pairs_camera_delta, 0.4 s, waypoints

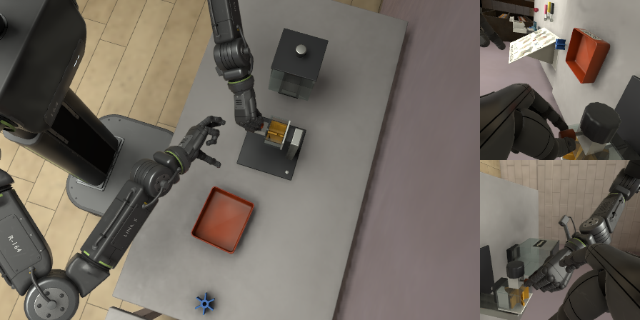R -52 -39 1026, 77 11 63, 5 -99 11, 81, tips 13 -11 103, 20 89 104, 5 90 105, -9 33 56, -18 32 50. L 49 -93 1125, 61 39 69, 31 -92 24, 4, tips 13 -27 105, 13 -49 106, 5 -37 55, -8 -34 49, -18 -34 45. Base. Camera 1251, 0 -25 -97

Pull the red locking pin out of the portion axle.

R: position x=+0 y=+0 z=+0 thumb thumb_x=+0 thumb_y=+0 thumb_z=+0 index index_x=+0 index_y=+0 index_z=+0 middle middle_x=+0 middle_y=+0 middle_z=+0 ring ring_x=+0 ring_y=+0 ring_z=+0 little little_x=+0 little_y=+0 little_z=+0 | L: position x=+0 y=-6 z=-22 rotation rx=+0.1 ry=+0.0 rz=+0.0 grip=-4 thumb thumb_x=+1 thumb_y=-9 thumb_z=-3 index index_x=+1 index_y=+9 index_z=-3 middle middle_x=+0 middle_y=-1 middle_z=-1 ring ring_x=+0 ring_y=-2 ring_z=-2 little little_x=+0 little_y=-1 little_z=-1 | base forward=+0 left=+0 turn_left=+0.0
